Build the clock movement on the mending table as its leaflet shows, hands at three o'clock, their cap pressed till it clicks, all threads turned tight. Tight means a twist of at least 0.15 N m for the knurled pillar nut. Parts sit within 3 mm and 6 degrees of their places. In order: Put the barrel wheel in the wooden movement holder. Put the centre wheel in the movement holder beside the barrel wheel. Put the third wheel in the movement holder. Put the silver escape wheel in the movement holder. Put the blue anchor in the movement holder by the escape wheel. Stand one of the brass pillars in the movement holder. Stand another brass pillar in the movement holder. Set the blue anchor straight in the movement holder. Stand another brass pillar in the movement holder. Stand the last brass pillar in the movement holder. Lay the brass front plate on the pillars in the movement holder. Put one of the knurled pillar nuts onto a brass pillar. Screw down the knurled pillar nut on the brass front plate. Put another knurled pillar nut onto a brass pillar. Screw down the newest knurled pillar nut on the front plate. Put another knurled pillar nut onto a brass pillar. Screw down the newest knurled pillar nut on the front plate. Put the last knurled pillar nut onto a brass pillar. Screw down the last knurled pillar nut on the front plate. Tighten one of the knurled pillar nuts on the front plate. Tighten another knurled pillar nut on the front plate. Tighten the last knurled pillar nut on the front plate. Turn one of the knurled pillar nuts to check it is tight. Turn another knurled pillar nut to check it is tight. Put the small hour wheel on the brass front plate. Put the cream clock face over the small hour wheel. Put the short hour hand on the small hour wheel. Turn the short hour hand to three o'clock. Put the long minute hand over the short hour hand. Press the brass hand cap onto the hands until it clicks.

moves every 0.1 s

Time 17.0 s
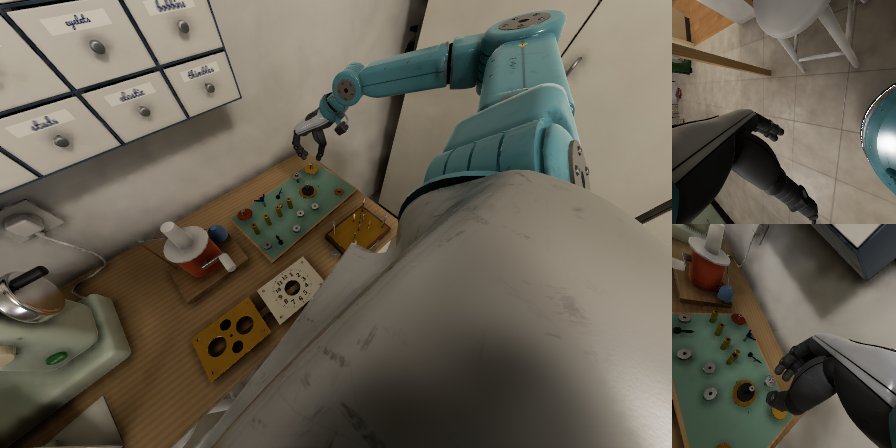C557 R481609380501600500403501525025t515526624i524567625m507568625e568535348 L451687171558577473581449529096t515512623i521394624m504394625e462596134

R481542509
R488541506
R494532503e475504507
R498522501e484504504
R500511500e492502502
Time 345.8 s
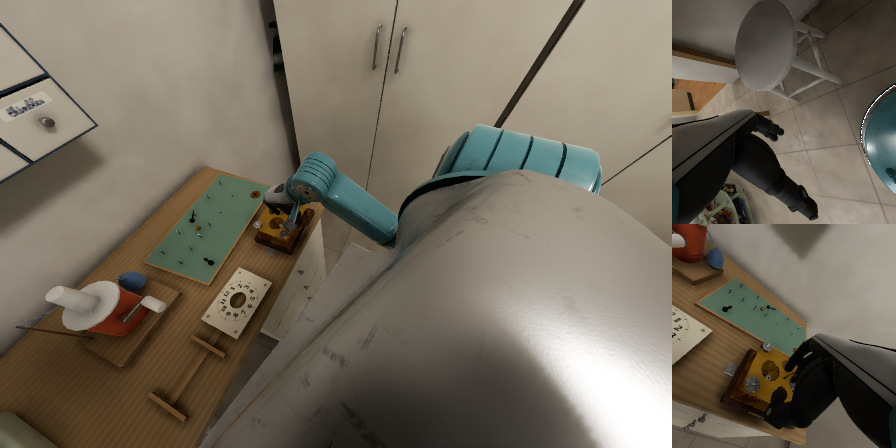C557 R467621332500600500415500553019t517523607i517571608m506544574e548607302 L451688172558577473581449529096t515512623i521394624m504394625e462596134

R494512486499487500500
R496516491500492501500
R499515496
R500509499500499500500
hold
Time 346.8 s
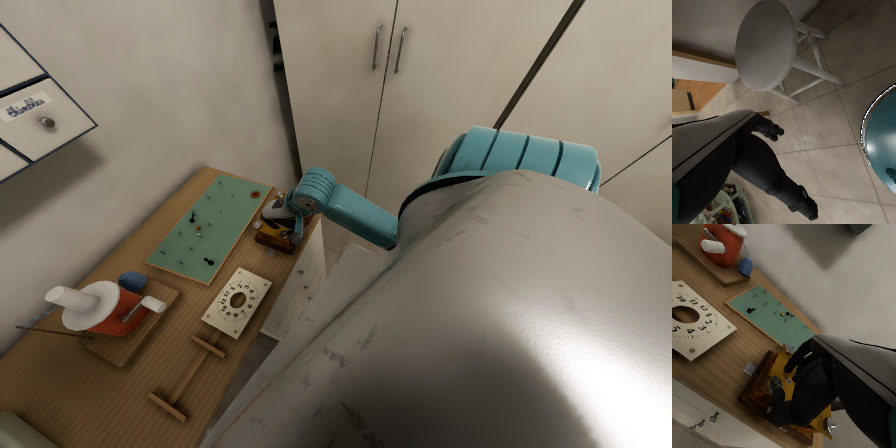C557 R465629328500600500409500542016t517525606i517569607m506544574e552607301 L451688172558577473581449529096t515512623i521394624m504394625e462596134

R500512500t500501499i500498499
R500511500t500506498i501493498m500500498
R500507500t500499500i500500501m500500501
R500503500t500499501i500501501m500500501
hold
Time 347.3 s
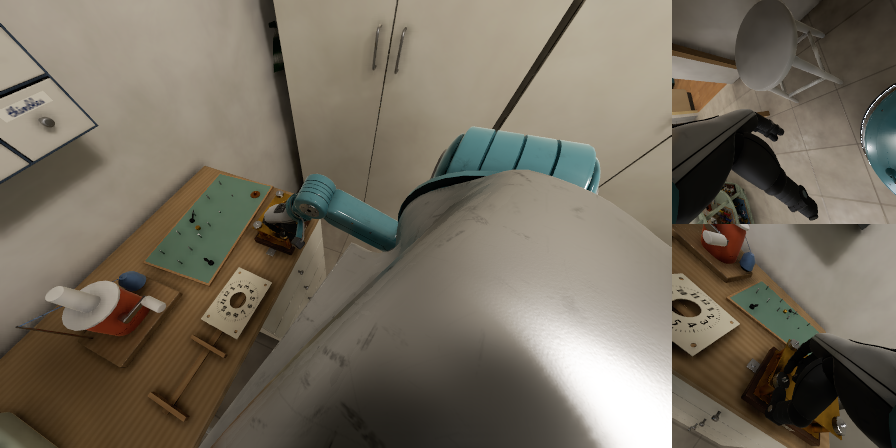C557 R465633328500600500409500542014t517526606i517567607m506544574e553607299 L451688172558577473581449529096t515512623i521394624m504394625e462596134

hold
Rt500501500i500499500
Rt500505500i500495500
hold
Ri501495500
Ri501495500
Rt501502498i501496498m500500499
Rt502509495i502490494m500500497
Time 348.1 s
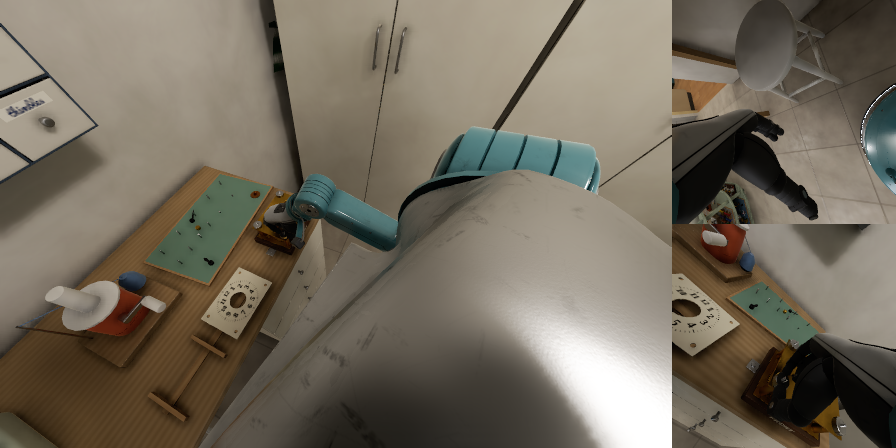C557 R465633328500600500409500542008t517530606i518563608m506544574e553607299 L451688172558577473581449529096t515512623i521394624m504394625e462596134

Rt502516492i503484490
Rt502516492m500500497
Rt502518491i503481489m500500497
Rm500500497
Rt502518491i503481489m500500497
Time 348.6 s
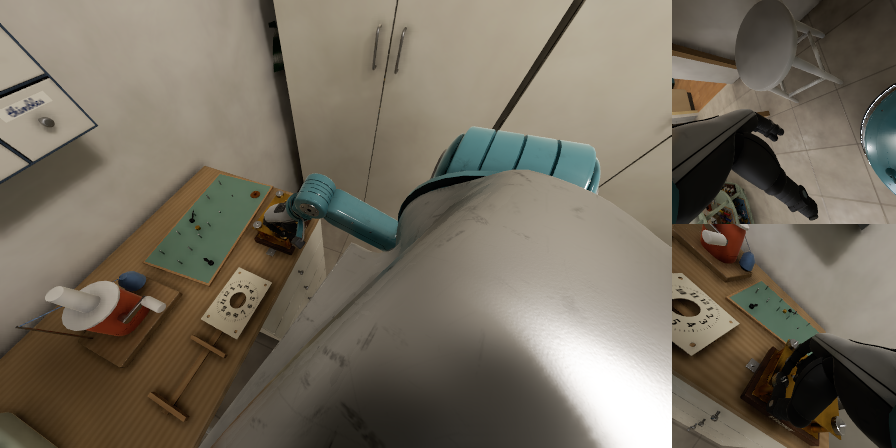C557 R465633328500600500409500542008t518530606i520563608m506544569e553607299 L451688172558577473581449529096t515512623i521394624m504394625e462596134

Rm500500497
R500501499500506500500
R500501499500513500500m500500497
R500501499500518500500
R501501499500520500500m500500497
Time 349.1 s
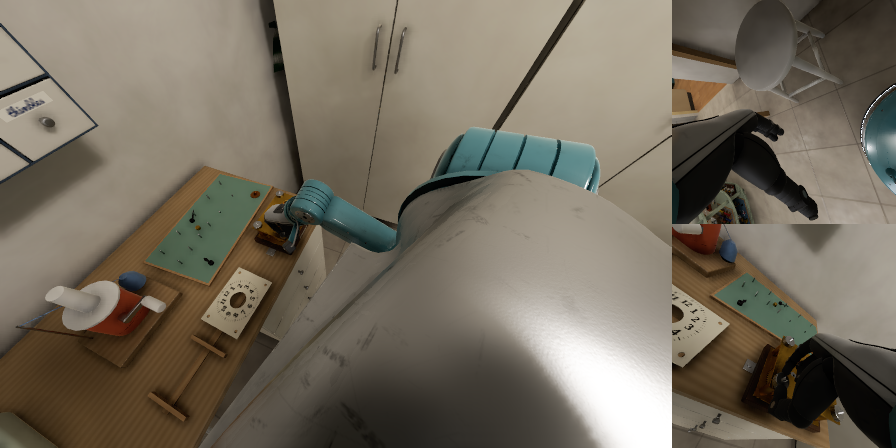C557 R465633328500600500418500558008t516531607i519563609m506544565e551609294 L451688172558577473581449529096t515512623i521394624m504394625e462596134

R501501500500520500500e490504484
R501501500500520499500e492502493
R501501500500516500500e494501498
R501501500500511500500
R501501500500508500500e497501500
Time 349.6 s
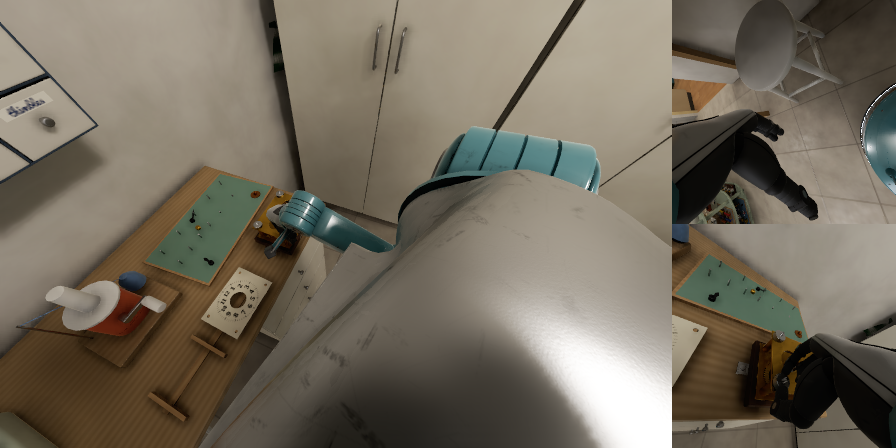C557 R465633327500600500437500577007t514531607i519563609m507544563e547610290 L451688172558577473581449529096t515512623i521394624m504394625e462596134

R501501500500507500500
R501501501500507500500e497500501
R501501501499507500500t508518490m500501499
R501501501500507499500e497500501
R501501500500507499500
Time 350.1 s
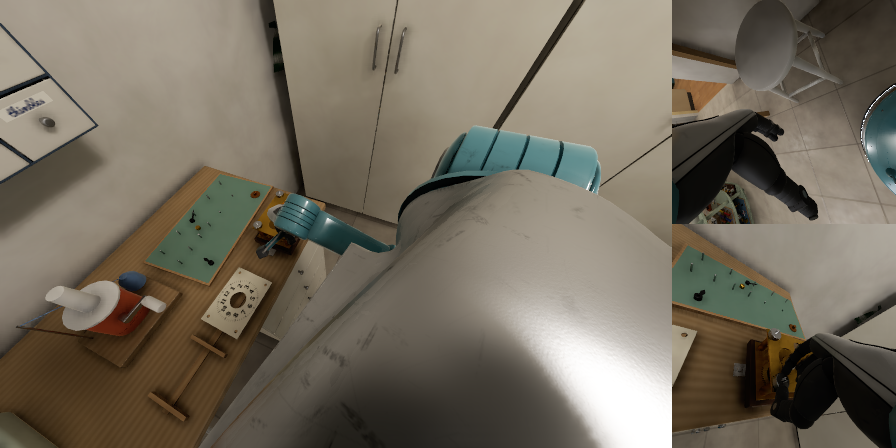C557 R465633327500600500446500584008t514531607i519563609m506545563e545610290 L451688172558577473581449529096t515512623i521394624m504394625e462596134

R501501500500507500500e497500501
R500501500500507500500
R500501499500507500500e497500501
R499501499500507500500
R499501499500510500500e494500502
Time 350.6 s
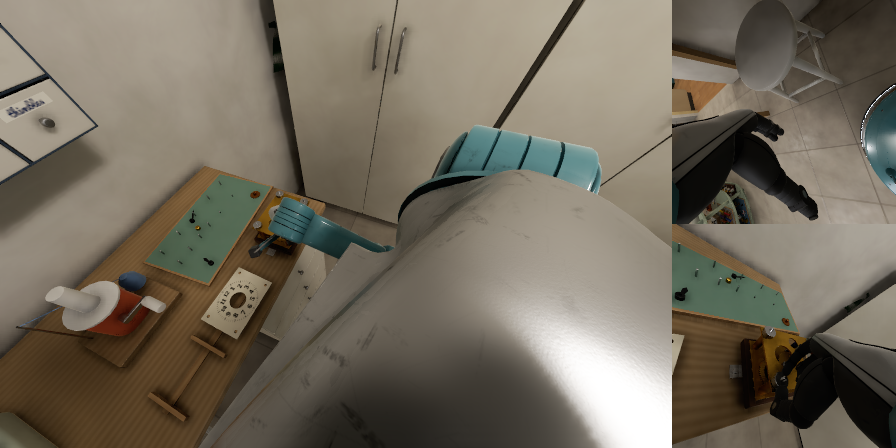C557 R465633328500600500457500590007t514531607i519562608m506545563e543610290 L450688172558577473581449529096t515512623i521394624m504394625e462596134

R499501499500515500500e490501504
R499501499499518500500e487501505
R499501499499519500500e485500505
R499501499500514500500t509519490
hold
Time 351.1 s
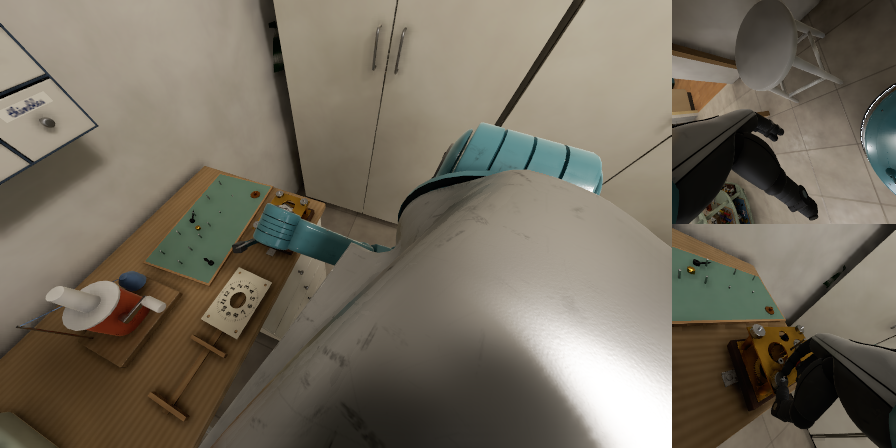C557 R466633327500600500483500599007t513531607i519562608m506545563e538610292 L450688172558577473581449529096t515512623i521394624m504394625e462596134

R499501499
R500500500500500500500
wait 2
Rt511519490
hold
Rt508513494i501487493
Rt501503499i500497499
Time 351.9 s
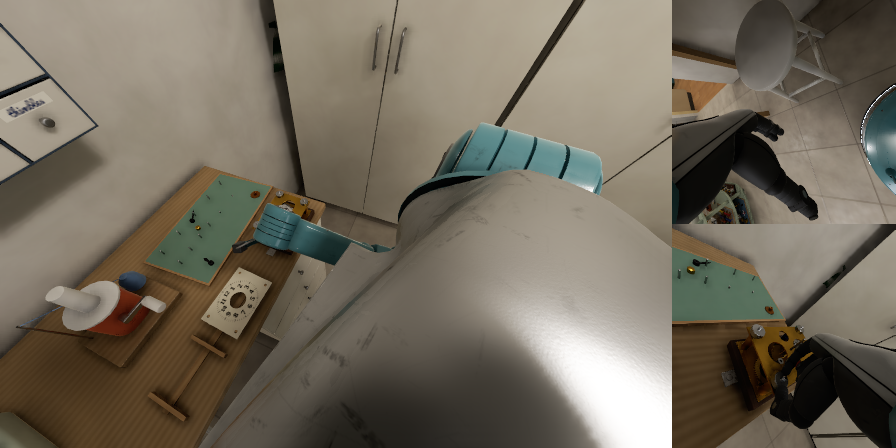C557 R466633327500600500482500598007t514531607i519562608m506545563e538610292 L451688172558577473581449529096t515512623i521394624m504394625e462596134

Rt499499500i500501500
Rt499498500i500502500
Rt499497500i500502500
Rt499497500i500503500
Rt500493500i499507500m500499503
Rt502495500i498506499m500499507
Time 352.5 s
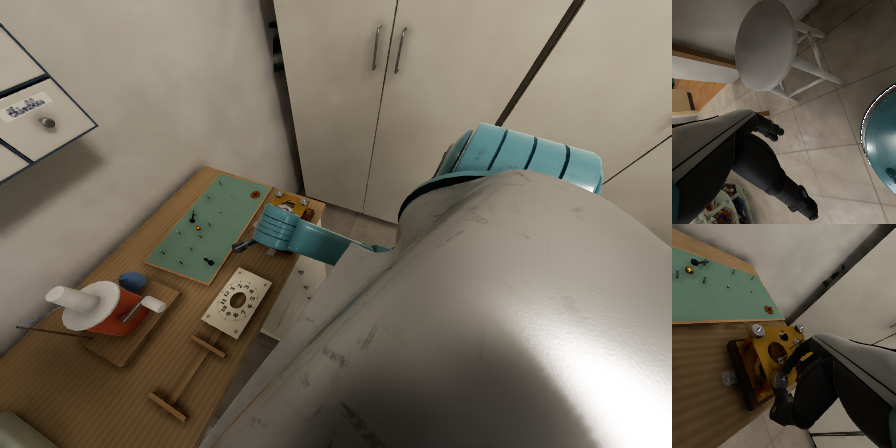C557 R466633327500600500483500599014t513527607i519566608m506545563e538611292 L451688172558577473581449529096t515512623i521394624m504394625e462596134

Rt503497500m500499508
Rt503499500m500499507
R500497500t502500500m500500505
R500488500
R499482501500498500500t501500500m500500502
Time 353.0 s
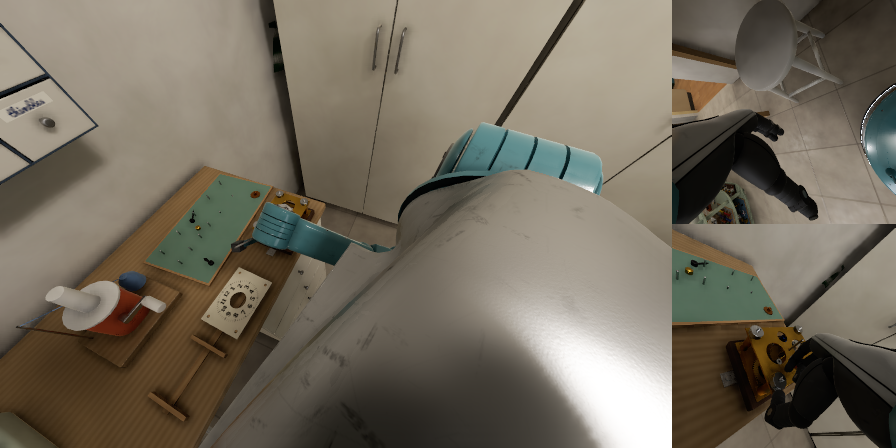C557 R466632327500600500483500599018t516523607i517570608m506543573e537611292 L451688172558577473581449529096t515512623i521394624m504394625e462596134

R496483502500494500500
R493488503500490500500
R490494504500487500500
R488497505500484500500
R487499505500482500500
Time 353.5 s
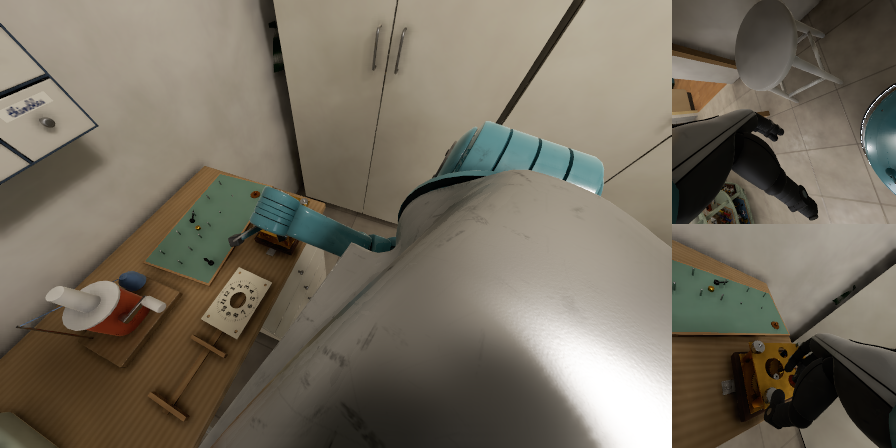C557 R462625329500600500467500595018t517523607i517570608m506543574e536609298 L451688172558577473581449529096t515512623i521394624m504394625e462596134

R487499505500482500500
R487499505500483500500
R487498505500483500500
R487498505500482501500
R488499505500482501500
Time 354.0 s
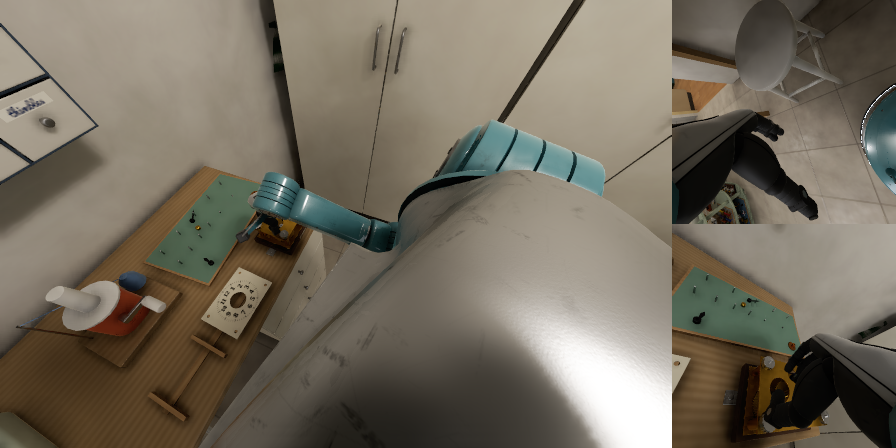C557 R455624331500600500439500579018t517523607i517570608m506543574e536607306 L451688172558577473581449529096t515512623i521394624m504394625e462596134

R488499505500483500500e502492519
R487499505500483500500
R487499505500482500500
R488499505500483500500
R489501504500485501500
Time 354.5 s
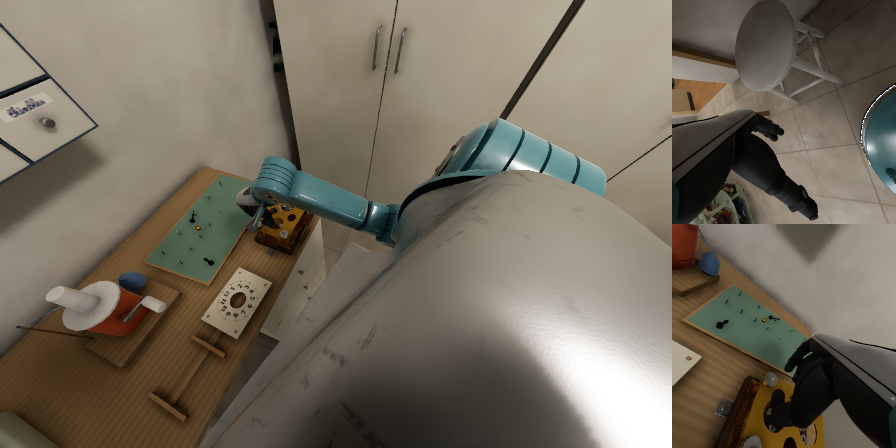C557 R448624334501600500415500553018t517523607i517570608m506543574e536603315 L450688172558577473581449529096t515512623i521394624m504394625e462596134

R491505503500488501500
R495509502500493500500
R498510501500497500500
R499507500
hold
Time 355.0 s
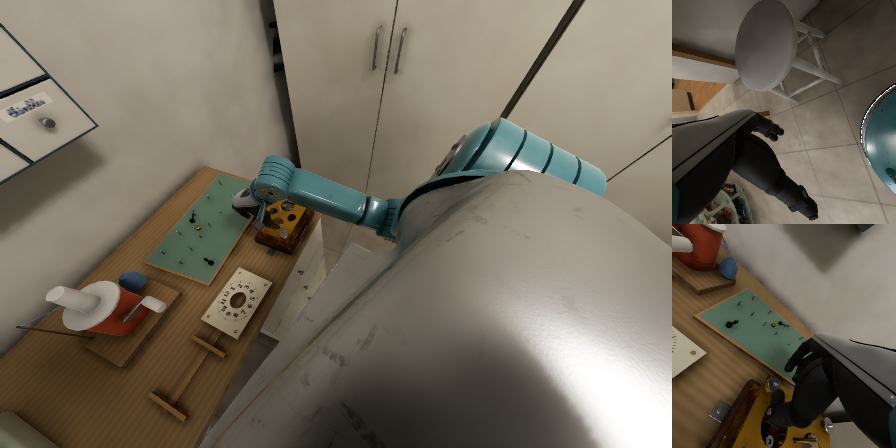C557 R445628335500600500409500542018t517523607i517570608m506543574e536602317 L450688172558577473581449529096t515512623i521394624m504394625e462596134

hold
R500505500t500501500i499499500
R501510500t500502499i500498499
R501512500t501506498i501495498m500500498
R500511500t500502500i500499500m500501500
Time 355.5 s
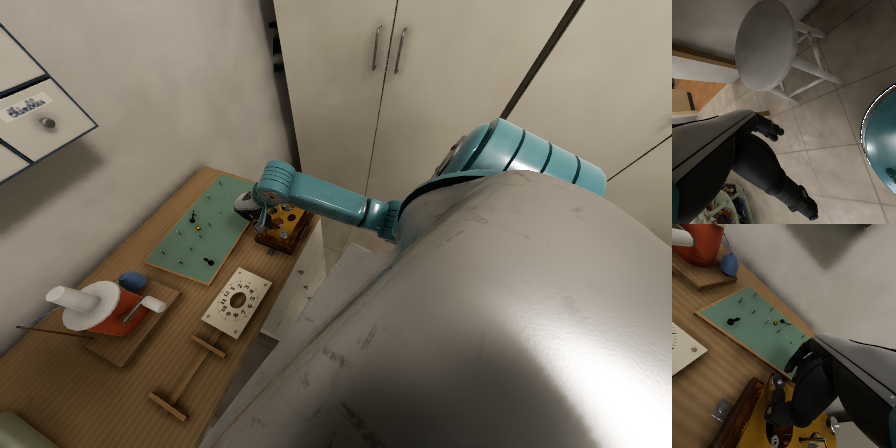C557 R445630335500600500409500542016t517524606i517569607m506543574e537602316 L451688172558577473581449529096t515512623i521394624m504394625e462596134

R500508500t501505499i501496499m500500498
R500504500t500498501i500500501m500500501
Rt500499501i500501501
R500501500499499500500t500498501
Rt500499500
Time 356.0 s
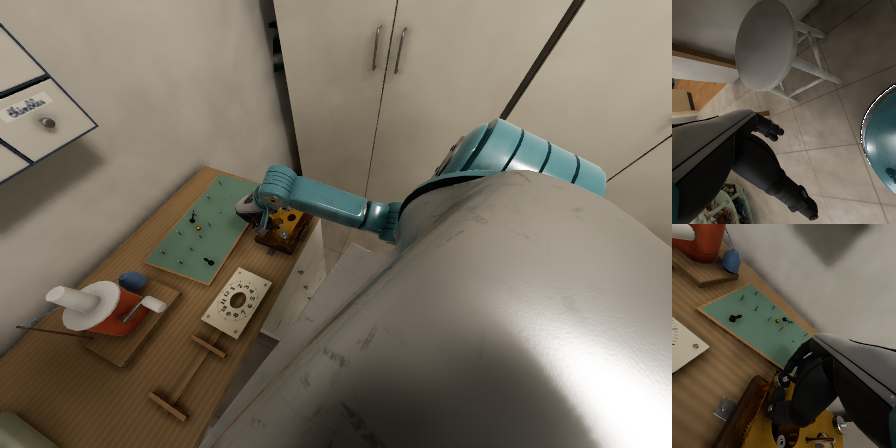C557 R445633335500600500409500542013t517526607i518567607m506543574e537603316 L450688172558577473581449529096t515512623i521394624m504394625e462596134

R500499501500500500500
R500499500t500503500i500497500
Rt500505500i500495500
hold
Ri500495500
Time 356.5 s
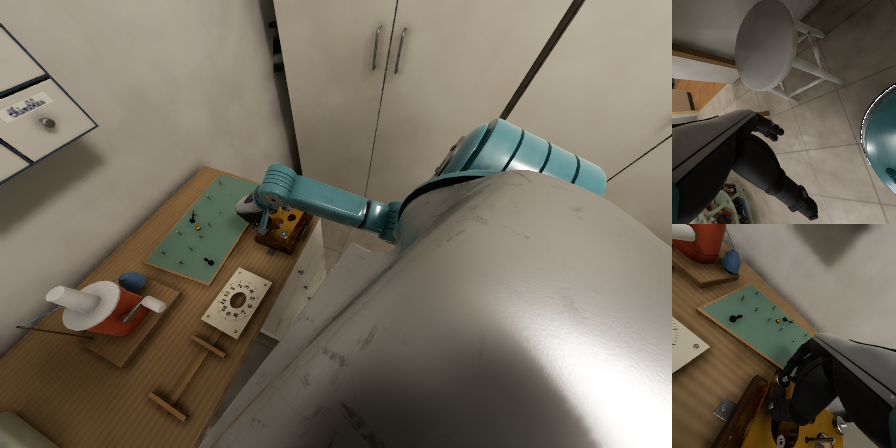C557 R445633335500600500409500542009t517530606i518564608m507543574e537603316 L451688172558577473581449529096t515512623i521394624m504394625e462596134

Ri500501500
Rt500503498i501494497m500500499
Rt501511494i502487493m500500497
Rt502516491i504482490
R500500500m500500497
Rt502518492i504481490m500500497
Rm500500497
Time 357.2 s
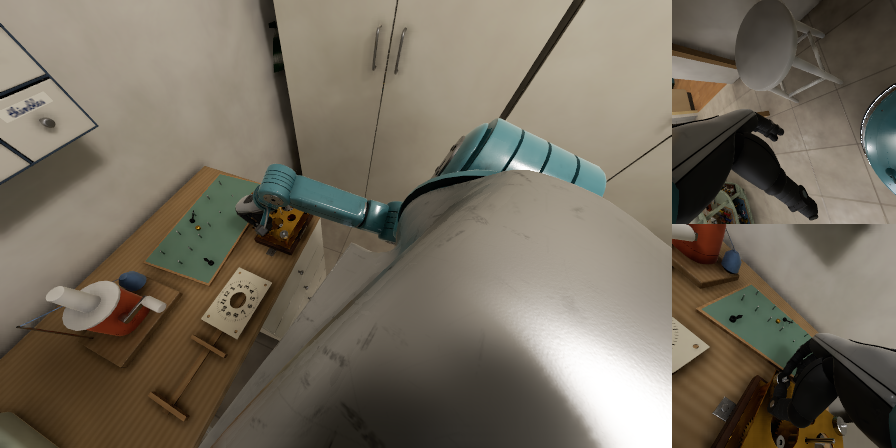C557 R445633335500600500409500542007t517531606i518563608m507543570e537602316 L451688172558577473581449529096t515512623i521394624m504394625e462596134

Rt502518491i504481489m500500497
R500501500500502500500m500500497
R501501500500508500500
R501501500500515500500m500500497
R501501500500519500500
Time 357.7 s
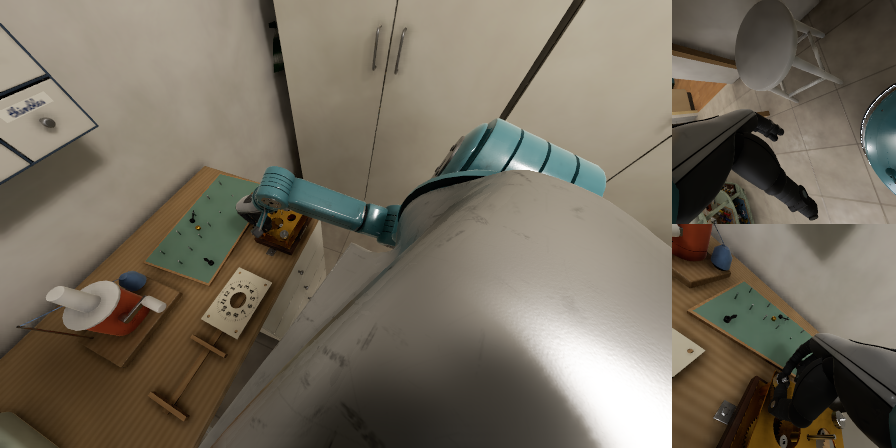C557 R445633335500600500414500551007t516531606i518563608m507544566e536604313 L451688172558577473581449529096t515512623i521394624m504394625e462596134

R501501500500519500500
R501501501500515500500t505518490m500501498
R501501501500510500500
R501501501500507500500
R501501501500507499500
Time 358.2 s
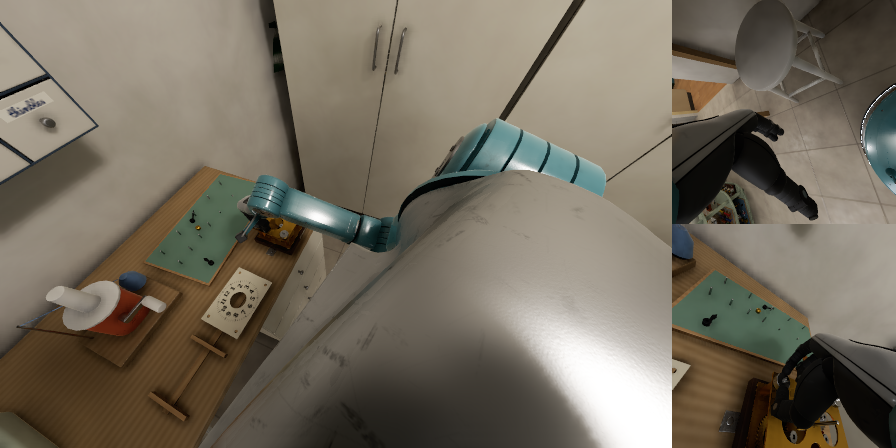C557 R445633335499600500427500568008t513531607i518563609m507544563e532606308 L451688172558577473581449529096t515512623i521394624m504394625e462596134

R501501501500507499500
R501501500500507500500t508518490
R501501500500507500500
R501501500500507500500
R500501499500507500500
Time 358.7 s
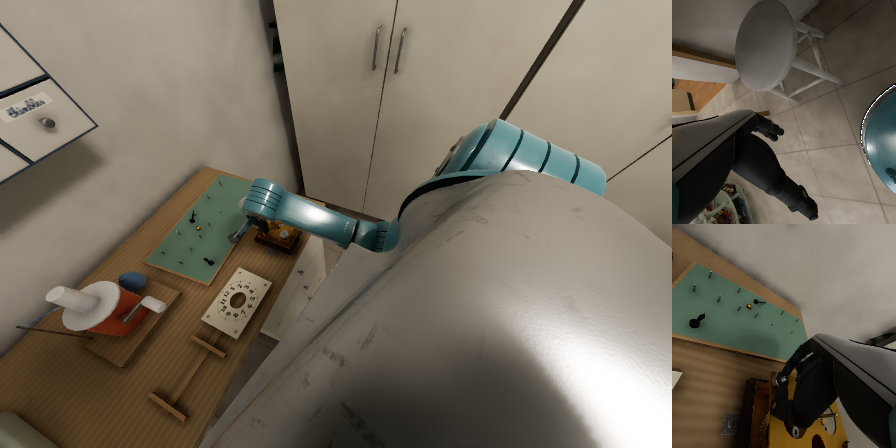C557 R446633335500600500436500577007t514531607i518562608m507545563e530607305 L450688172558577473581449529096t515512623i521394624m504394625e462596134

R500501499500507500500
R499501499500507500500
R499501499500508500500
R499501498500512500500
R499501498500516500500e489501496
